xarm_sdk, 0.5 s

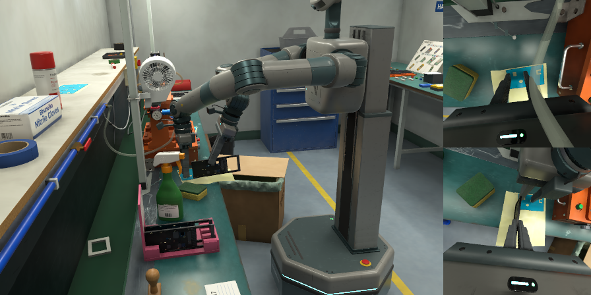R 592 210 76, 39 -9 -91, 4 -99 12, 5. L 696 180 21, 0 4 -100, 11 -99 -4, 36. Base. Camera 709 1640 632, -10 -94 -33, -99 12 -3
right.set_servo_cartesian([592.1, 209.5, 75.9, 172.6, -22.8, 5.0])
right.set_gripper_position(34)
left.set_servo_cartesian([695.8, 180.2, 21.3, -177.5, -0.5, 6.4])
left.set_gripper_position(240)
base.move(0.0, 0.0, 0.0)

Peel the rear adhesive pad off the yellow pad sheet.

right.set_servo_cartesian([596.5, 208.6, 72.4, 173.1, -22.9, 4.8])
right.set_gripper_position(0)
left.set_servo_cartesian([693.9, 194.4, 11.0, -175.8, 0.0, 6.6])
base.move(-0.1, 0.1, 0.0)
